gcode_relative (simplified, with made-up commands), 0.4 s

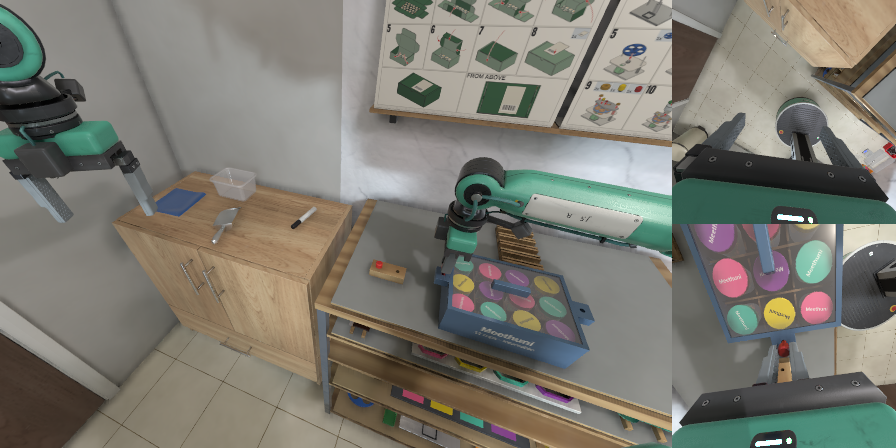R 499 -310 124, 1 -1 -100, -88 47 -1, 16. L 499 285 334, 0 0 -100, 0 -100 0, 110. Base. Camera 137 -11 568, 76 -10 -64, -14 -99 0

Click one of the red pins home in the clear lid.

T1 G91 G1 X0.2 Y-0.3 Z-10.2 A0.0 B0.0 C0.0 S0.0
T2 G91 G1 X0.0 Y0.1 Z0.0
